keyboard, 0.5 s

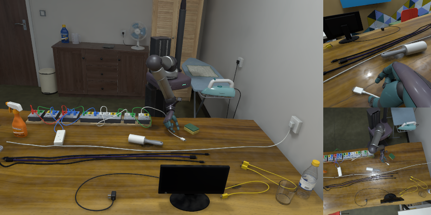R 158 848 1426, 52 72 -45, -66 0 -75, 20, tips 15 22 124, 15 71 125, 7 43 74, -10 40 66, -21 39 59. Base. Camera 1647, 3 43 90, 100 -7 0

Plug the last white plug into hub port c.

> d3 s3 x4 thumb 0 0 1 index 0 2 1 middle 0 0 -1 ring 0 1 0 little 0 0 -1
